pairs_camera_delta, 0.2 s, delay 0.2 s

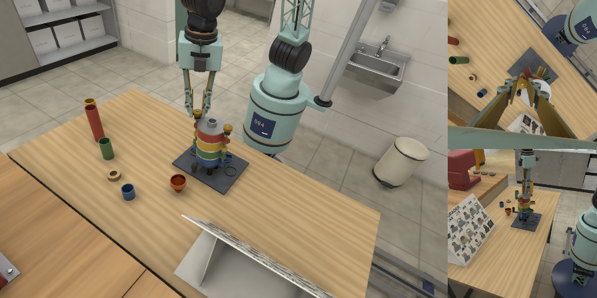R -89 -134 850, -11 71 70, 99 3 12, 28. Base. Camera 774, 11 -71 -70

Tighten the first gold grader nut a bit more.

position x=+0 y=+1 z=-1 rotation rx=-0.1 ry=+0.6 rz=+0.7 grip=+11 | base forward=+0 left=+0 turn_left=+0.0
